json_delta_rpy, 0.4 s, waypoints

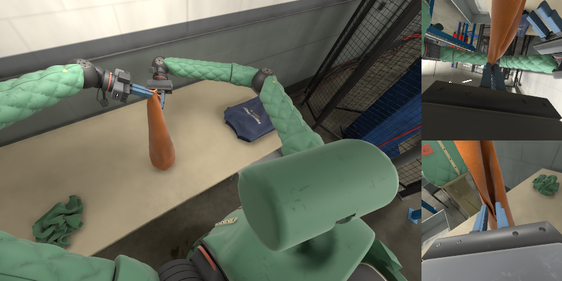R 738 -22 1168, -78 51 -37, 55 84 0, 18. L 672 30 1318, -35 -81 -47, 92 -40 -1, 4. Base. Camera 118 198 1828, 42 -39 -82, -58 -81 9

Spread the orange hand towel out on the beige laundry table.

{"right": {"position": {"x": -0.5, "y": -0.2, "z": 2.5}, "grip": 0.14}, "left": {"position": {"x": 0.8, "y": 0.3, "z": -0.1}, "rotation": {"roll": 0.0, "pitch": 0.0, "yaw": -0.2}, "grip": 0.00}}
